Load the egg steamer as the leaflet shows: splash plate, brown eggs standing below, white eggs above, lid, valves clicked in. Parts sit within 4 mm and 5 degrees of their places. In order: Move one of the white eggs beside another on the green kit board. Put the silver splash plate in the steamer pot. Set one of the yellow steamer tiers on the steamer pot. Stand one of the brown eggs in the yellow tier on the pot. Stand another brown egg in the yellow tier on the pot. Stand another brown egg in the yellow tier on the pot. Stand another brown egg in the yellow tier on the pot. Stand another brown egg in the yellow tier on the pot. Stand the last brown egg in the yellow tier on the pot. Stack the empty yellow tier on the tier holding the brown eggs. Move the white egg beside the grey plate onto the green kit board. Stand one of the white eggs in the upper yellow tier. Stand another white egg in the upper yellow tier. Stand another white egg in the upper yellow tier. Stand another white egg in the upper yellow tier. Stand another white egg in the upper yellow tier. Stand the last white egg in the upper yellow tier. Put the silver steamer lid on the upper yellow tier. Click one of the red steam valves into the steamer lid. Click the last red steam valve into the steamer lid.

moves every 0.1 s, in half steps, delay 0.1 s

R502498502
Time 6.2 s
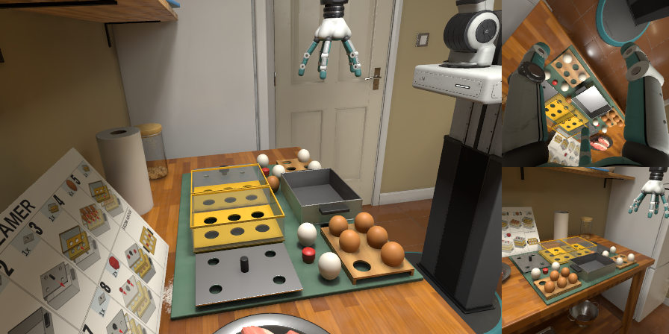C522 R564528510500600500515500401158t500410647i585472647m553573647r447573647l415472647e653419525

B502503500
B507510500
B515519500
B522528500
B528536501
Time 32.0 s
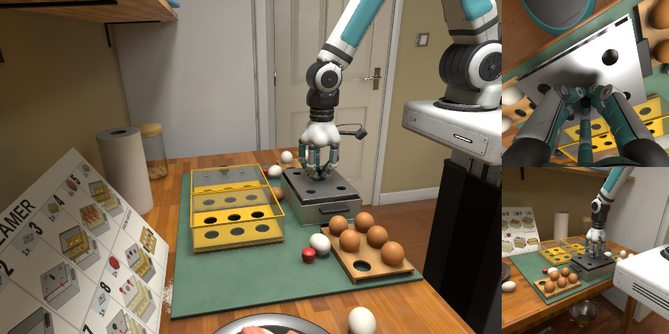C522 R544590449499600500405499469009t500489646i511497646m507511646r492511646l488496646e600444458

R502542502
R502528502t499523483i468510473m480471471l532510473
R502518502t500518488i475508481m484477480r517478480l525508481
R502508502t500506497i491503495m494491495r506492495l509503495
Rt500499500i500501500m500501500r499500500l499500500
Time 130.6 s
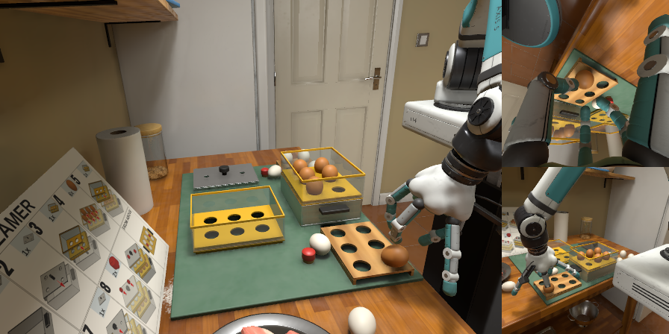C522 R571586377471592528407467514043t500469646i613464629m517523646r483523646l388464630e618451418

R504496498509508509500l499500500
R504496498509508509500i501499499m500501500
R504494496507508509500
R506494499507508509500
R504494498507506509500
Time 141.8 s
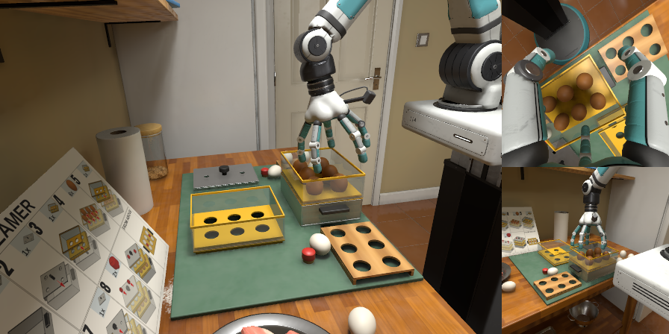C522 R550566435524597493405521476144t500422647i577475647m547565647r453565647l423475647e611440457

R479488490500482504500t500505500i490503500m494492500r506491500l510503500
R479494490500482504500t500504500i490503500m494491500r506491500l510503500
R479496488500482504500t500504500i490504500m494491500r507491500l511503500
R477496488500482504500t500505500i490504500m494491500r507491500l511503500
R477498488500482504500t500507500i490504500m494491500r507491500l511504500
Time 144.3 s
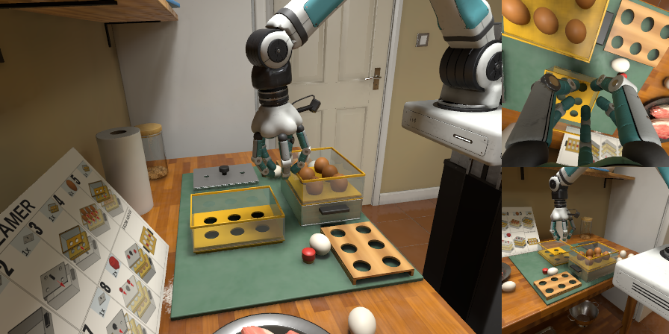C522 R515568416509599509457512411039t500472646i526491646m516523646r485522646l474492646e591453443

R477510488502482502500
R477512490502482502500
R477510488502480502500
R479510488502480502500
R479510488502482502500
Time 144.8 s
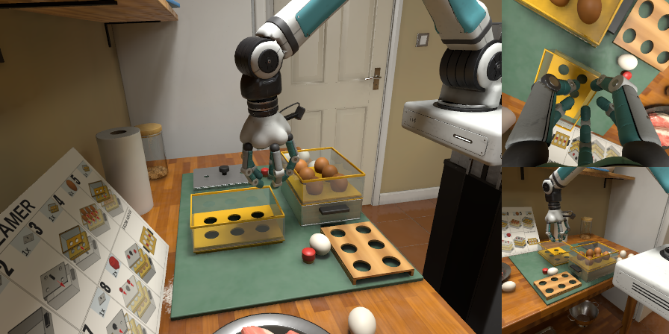C522 R508572412506599512474513404039t500473646i526491646m516523647r484522646l474492647e586458440

R479510488502482500500
R477510488502482500500
R477512490502482502500
R479510490502482502500
R479510488502482502500
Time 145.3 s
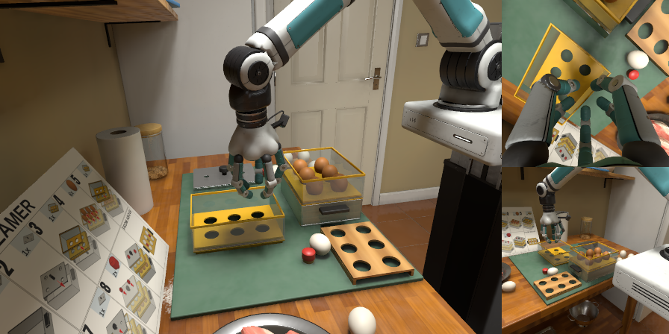C522 R501575408503599515491516402039t500473646i526491646m516523647r484522646l474492647e581464436

R477510488502482502500
R477510488502482502500
R479510488502482502500
R479510488502482502500
R479512488502482502500
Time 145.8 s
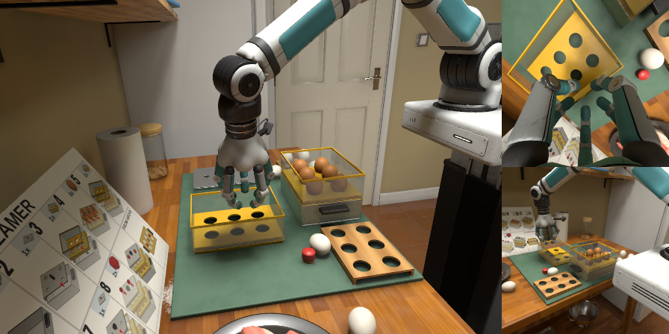C522 R495578404499598518508518402039t500473646i526491646m516523647r484522646l474492647e577470433

R483522492500486500500
R490528497500492500500
R496522500500496502500
R500510500
hold
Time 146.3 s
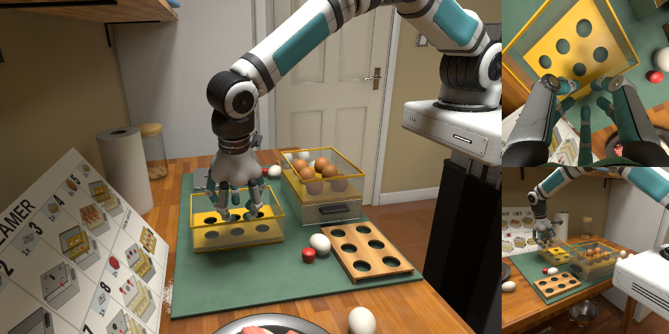C522 R491584402497598518515518403039t500473646i526491646m516523647r484522646l474492647e575475431

hold
hold
R502516502
R502534502
R502548502
R502552502
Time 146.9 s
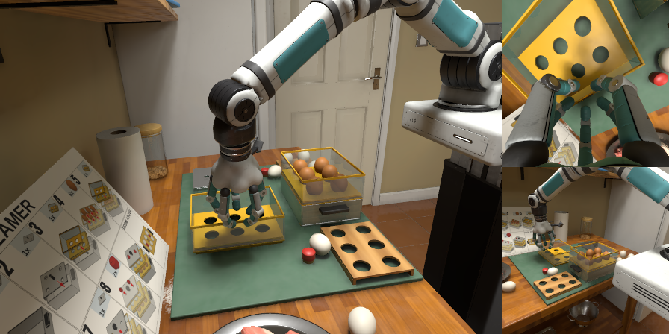C522 R492590402497598518515518403039t500473646i526491646m516523647r484522646l474492647e573478430

R502548502
R502538502
R502520502
hold
hold
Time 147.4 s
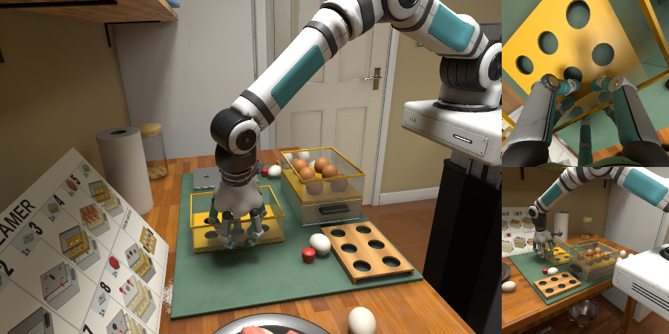C522 R492600402497598518515518403039t500473646i526491646m516523647r484522646l474492647e571483429

Rt500501500i499501500m499498500r500499500l502500500
Rt500504500i496502500m497496500r502497500l505501500
Rt500504500
Rt500504500i496501500m497496500r502497500l505502500
Rt500504500i496501500m497496500r503497500l505502500
Rt500504500i496501500m497496500r502497500l505502500
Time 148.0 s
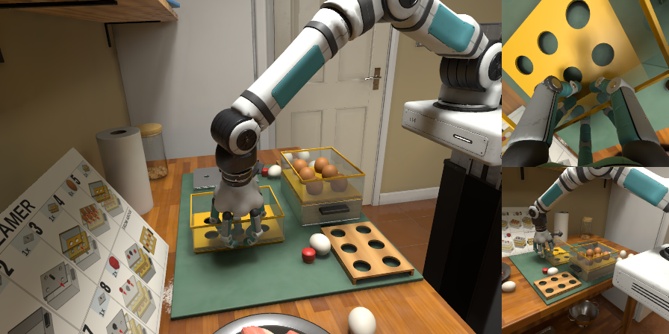C522 R492600402497598518515518403031t500477646i522493646m513519647r486519646l479493647e571483429

Rt500504500i496501500m497496500r503496500l505502500
Rt500504500i495501500m497495500r502496500l505502500
Rt500504500i495501500m497495500r503496500l505502500
Rt500504500i495502500m497495500r503496500l506502500
Rt500504500i495502500m500499499r503496500l506502499
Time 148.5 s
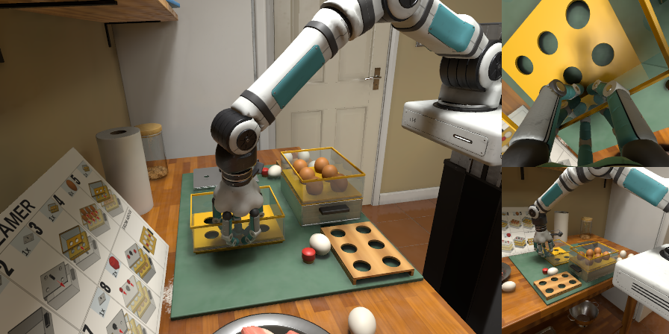C522 R492600402497598518515518403018t500483646i515495647m509513648r489514647l486496647e571483429

Rt500504500i495502500r503496500l506502499
Rt500505500i495502500r500499500l506502499
Rt500505500i494502499r500500499l507503500
R502498502t500505500i493502500l508503501
Rt500506499i492503501
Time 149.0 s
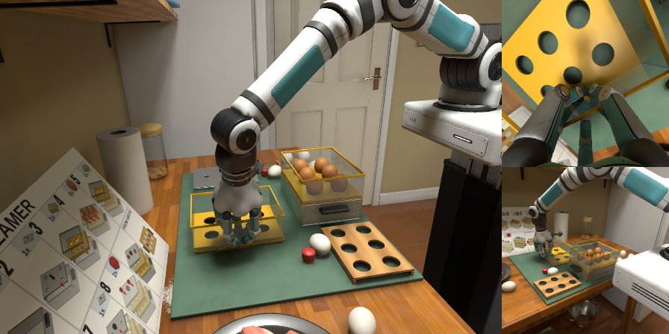C522 R492600402497598518515518403014t500488647i511497648m510514647r491514647l490497649e571483429

Rt500507499
Rt500505497i492502495m497495498r502495498l509503495
Rt500506496i492502492m497494497r503494497l510502494
Rt500505496i493501493m497494497
Rr502494497
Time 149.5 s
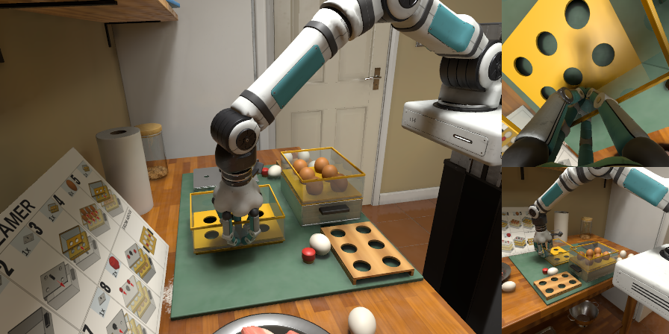C522 R492600402497598518515518403013t500490648i508499648m509514647r492515647l493499650e571483429

hold
Rt500504497l508502496
R502494502i494502496l507502496
R502482502l507503496
R502464502500502500500
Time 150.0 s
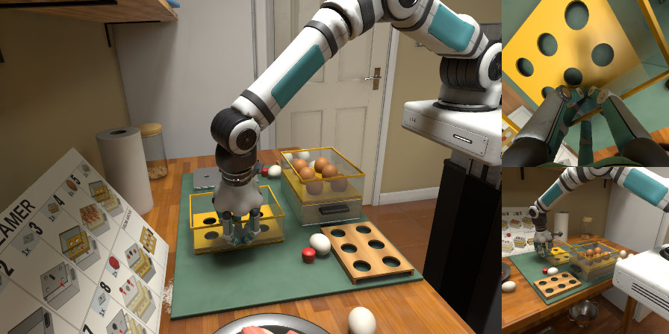C522 R492599402497598518515518403014t500490647i508499647m509514647r492515647l493499649e571482430

R502444502500506500500
R502430502500510500500t500503498
R502412502500516500500
R502398504500522500500i495502497
R501390506498526500500
